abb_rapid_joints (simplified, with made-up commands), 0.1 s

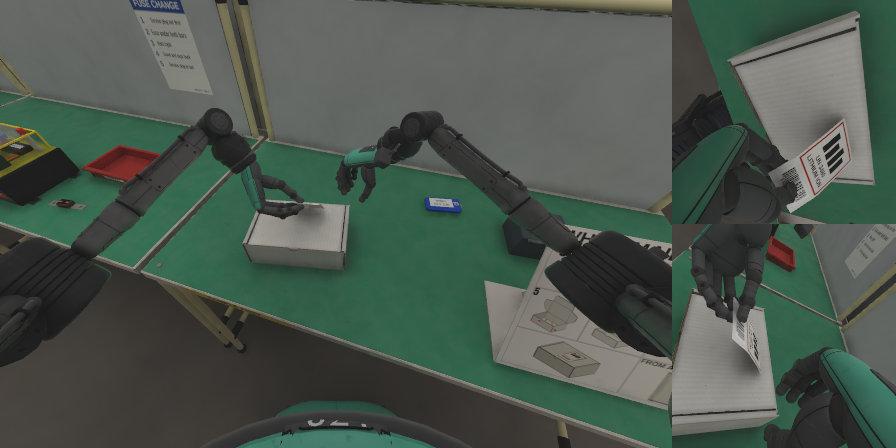R joints 57 27 -50 81 69 -67 -16, 562 -42 166, -6 7 -100, 58 81 3, 32, tips 15 24 124, 21 71 125, 4 71 126, -12 71 122, -28 73 109. L joints 55 30 -44 73 87 -97 143, 526 87 171, 7 -91 -40, 48 -32 82, 0, tips 16 -43 123, 21 -55 126, 5 -51 124, -12 -47 122, -28 -49 109. Torso joints 323. Base. Head 0 46. Camera 103 0 577, 66 0 -75, 0 -100 0
T_ROB_R: MoveAbsJ [56.7,26.6,-50.2,80.5,69.1,-66.8,-15.8], v10, fine, tool0;
T_ROB_R: g_MoveTo 32.1;
T_ROB_R: Set_thumb [15.0,23.6,124.2];
T_ROB_R: Set_index [20.7,70.7,125.2];
T_ROB_R: Set_middle [3.9,70.7,125.6];
T_ROB_R: Set_ring [-12.3,71.2,121.6];
T_ROB_R: Set_little [-27.7,73.3,109.3];
T_ROB_L: MoveAbsJ [54.6,30.0,-43.7,73.1,87.2,-96.9,143.2], v10, fine, tool0;
T_ROB_L: g_MoveTo 0.0;
T_ROB_L: Set_thumb [16.0,-42.8,122.9];
T_ROB_L: Set_index [21.5,-55.3,126.3];
T_ROB_L: Set_middle [4.7,-51.4,124.2];
T_ROB_L: Set_ring [-12.3,-47.2,121.7];
T_ROB_L: Set_little [-27.5,-48.8,109.1];
Set_torso [323.3];
Set_base [0.0,0.0,0.0];
Set_head [0.1,45.8];

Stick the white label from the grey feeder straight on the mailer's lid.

T_ROB_R: MoveAbsJ [57.2,24.8,-50.9,79.2,68.1,-66.3,-15.2], v80, fine, tool0;
T_ROB_R: g_MoveTo 32.5;
T_ROB_R: Set_thumb [15.1,23.1,124.3];
T_ROB_R: Set_index [20.6,71.0,125.2];
T_ROB_R: Set_middle [3.9,70.6,125.6];
T_ROB_R: Set_ring [-12.3,71.9,121.6];
T_ROB_R: Set_little [-27.6,73.7,109.3];
T_ROB_L: MoveAbsJ [53.9,30.0,-43.9,72.9,86.8,-96.3,142.6], v60, fine, tool0;
T_ROB_L: g_MoveTo 0.5;
T_ROB_L: Set_thumb [15.2,-51.1,119.5];
T_ROB_L: Set_index [21.0,-50.3,124.9];
T_ROB_L: Set_middle [4.6,-46.9,121.7];
T_ROB_L: Set_little [-27.3,-49.5,109.1];
Set_base [0.0,0.1,0.0];
